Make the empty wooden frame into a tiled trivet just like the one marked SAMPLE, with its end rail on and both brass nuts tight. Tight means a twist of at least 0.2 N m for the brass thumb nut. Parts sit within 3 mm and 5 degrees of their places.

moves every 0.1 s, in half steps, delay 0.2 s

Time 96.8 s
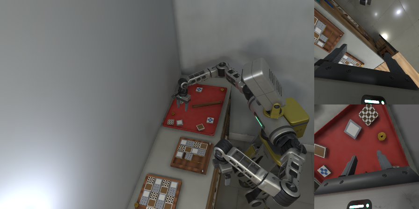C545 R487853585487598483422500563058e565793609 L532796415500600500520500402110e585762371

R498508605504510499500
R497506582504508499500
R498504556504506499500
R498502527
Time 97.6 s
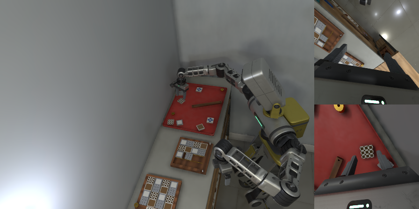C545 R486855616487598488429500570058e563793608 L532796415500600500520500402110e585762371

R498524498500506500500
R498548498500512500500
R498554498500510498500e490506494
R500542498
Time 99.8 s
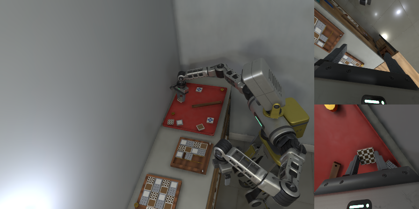C545 R486860616487599489433500574044e563794608 L532796415500600500520500402110e585762371

R513484407500490500500
R514496397500488500500
R516498392498488498500
R516496392498490498500
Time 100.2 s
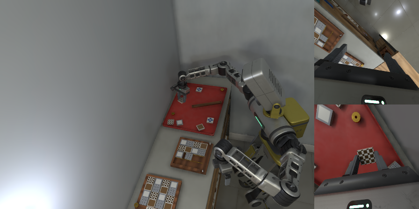C545 R488852601487599488429499571044e566791610 L532796415500600500520500402110e585762371

R516496392500490500500
R516498392500488500500
R515498390498488500500
R513498391498488498500
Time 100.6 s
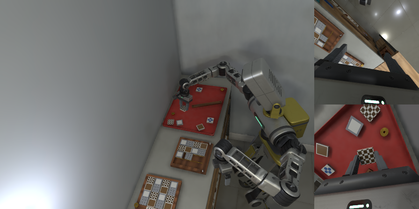C545 R491851578488599487424499565044e565792609 L532796415500600500520500402110e585762371

R514500393500488498500e458508476
R516500392500488500500e455504473
R516500392500490500500
R516502392500490500500
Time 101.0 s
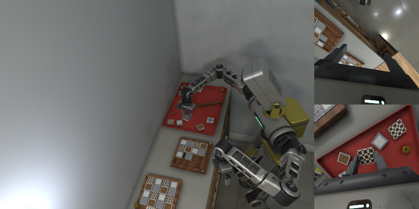C545 R494851555490599486418500558044e558794605 L532796415500600500520500402110e585762371

R514504393500488500500
R516506392498488500500
R516506392498488500500
R516506392500488500500
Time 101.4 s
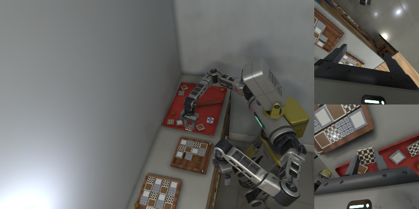C545 R497852532491599486414500551044e547796597 L532796415500600500520500402110e585762371

R514506393500488500500
R514506393500490500500e451510425
R514506393500490500500e454506418
R516506394498488500500e459504413
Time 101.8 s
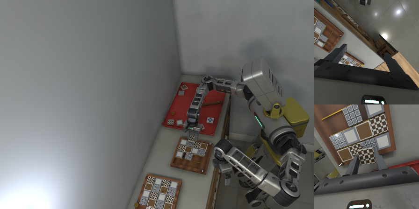C545 R501853509493599485410500543044e535800583 L532796415500600500520500402110e585762371

R515506401498488500500e468508417
R510504422498492500500
R507504447500496500500
R505502474500498500500
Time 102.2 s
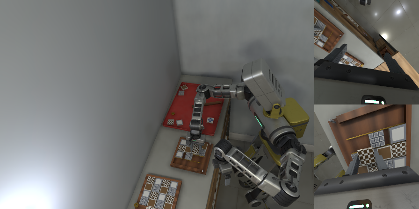C545 R504855487494599484407500536044e526801565 L532796415500600500520500402110e585763371

R502500491
hold
hold
R500518500493500504500
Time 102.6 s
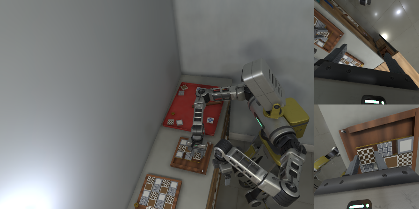C545 R505855480494599484406500534044e525802559 L532796415500600500520500402110e585763371

R500536498485500505500
R498536500487500505500
R496522501
R489510506
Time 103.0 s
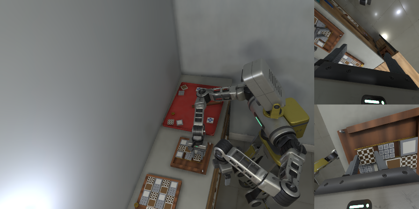C545 R505860480492597478406500534044e526805561 L532796415500600500520500402110e585763371

R482504510502500500500
R484502510509500496500
R489504504515500495510
R495504503512500497505
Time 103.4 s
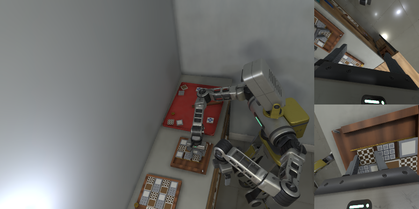C545 R502862481492597477406500534044e527806563 L532796415500600500520500402110e585763371

R498502502504500499500
hold
hold
hold
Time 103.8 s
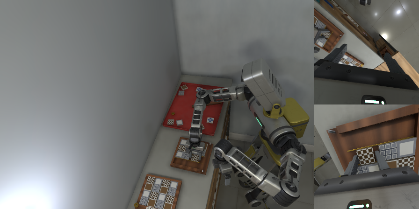C545 R501863481494598484406500534049e526805559 L532796415500600500520500402110e585763371

R502476500
R503452503500498500500
R505448523502492500500
R510462547504486499503
R516476572506480499500
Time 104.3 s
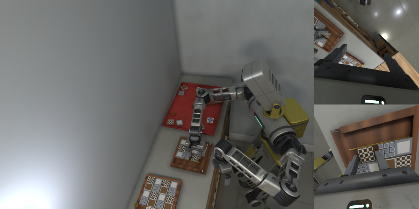C545 R501858482494598484406500533049e525803560 L532796415500600500520500402110e585763371

R521488589508474498500
R524494599508472498500
R526498603508470498504
R526502603508470498500
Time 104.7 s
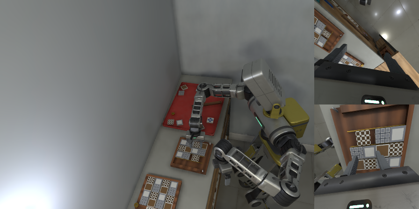C545 R505852496497599487402499520052e528800571 L532796415500600500520500402110e585763371

R524504603510470498500
R522508604510470498500
R524512603508470500503
R524516599508472500500
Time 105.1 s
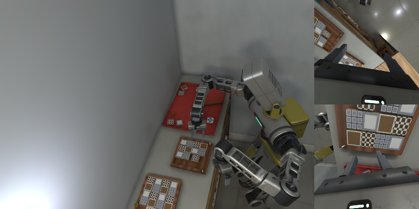C545 R510852517499600492400499498056e538797588 L532796415500600500520500402110e585763371

R520516594508474500500
R516512574506480501500
R511508551504486501500
R505504523
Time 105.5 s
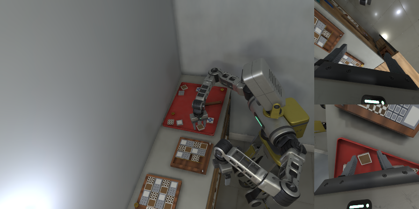C545 R515855539500600498403500477059e552795601 L532796415500600500520500402110e585763371

R502502508502498500500
hold
hold
R498524498
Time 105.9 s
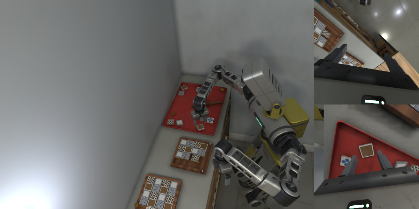C545 R516856545500600500404500470059e557794605 L532796415500600500520500402110e585763371

R498548500
R500552500e492506493
R500540500
R500522500
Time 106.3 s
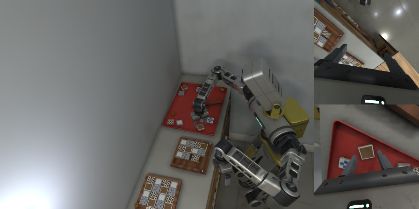C545 R516861545500600500404500471059e556796604 L532796415500600500520500402110e585763371

R500510500
hold
R500500500500498500478
hold
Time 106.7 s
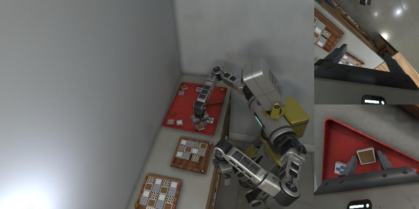C545 R516866546500600500404500471059e556796604 L532796415500600500520500402110e585762371

R500500500500500500500
hold
hold
R500500500500500500491
hold
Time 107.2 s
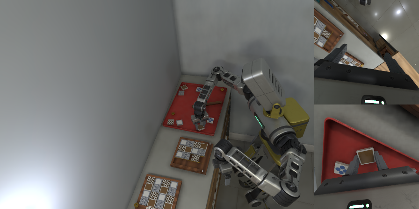C545 R516867546500600500405500470044e556796604 L532796415500600500520500402110e585762371

hold
R500470500
R501442496500502500500
R501434475500506500500
R500442451500512500500
R498460423500520500500
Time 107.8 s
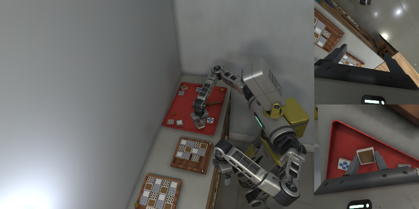C545 R516859545500600500404500471044e556795604 L532796415500600500520500402110e585762371

R498480404500526500500
R499494392500530500500
R498498388500530500500
R498500388500530500500e431508409
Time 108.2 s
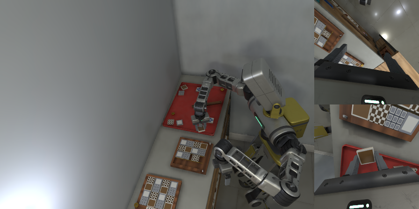C545 R516852528500600500401500486044e546795596 L532796415500600500520500402110e585762371

R499502390498530500500
R499506390498530500500
R499512390498530500500
R499516392500528500500
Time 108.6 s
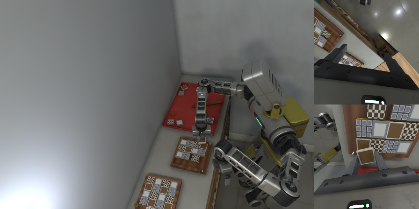C545 R515852504500600500400500509044e531798577 L532796415500600500520500402110e585763371

R500516398500526500500
R499512418498522502500
R498508445498516502500
R498504474
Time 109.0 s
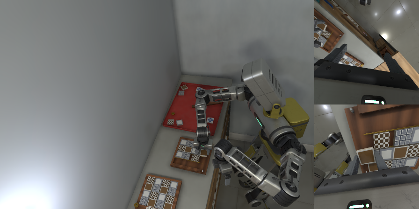C545 R516855482501600501404500529044e524801555 L532796415500600500520500402110e585762371

R500500492
hold
hold
hold
hold
